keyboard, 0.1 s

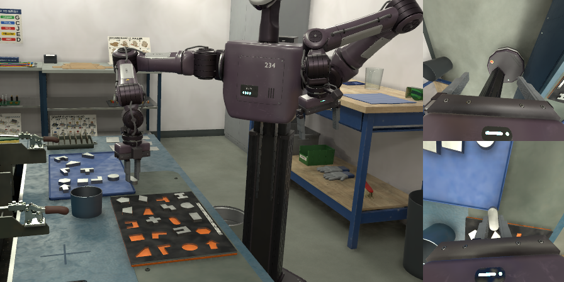R -244 556 1572, 0 100 0, 84 0 54, 21. L 348 340 1468, 17 96 21, -91 23 -34, 110. Base. Camera 621, 1 26 97, 100 -4 0

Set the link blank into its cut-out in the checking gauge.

R> d14 s20 e1 x21
